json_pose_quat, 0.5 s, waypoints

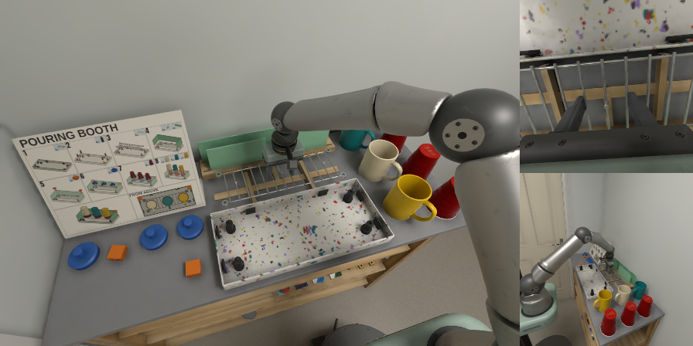R 612 200 66, 0 1 -100, 1 100 1, 62. Base. Camera 162 392 682, 60 -16 -78, -28 -96 -1
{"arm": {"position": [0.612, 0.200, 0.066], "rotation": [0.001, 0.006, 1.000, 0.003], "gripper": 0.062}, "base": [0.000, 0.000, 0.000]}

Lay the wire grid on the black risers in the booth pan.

{"arm": {"position": [0.500, 0.202, 0.089], "rotation": [-0.003, 0.002, 1.000, 0.000], "gripper": 0.057}}
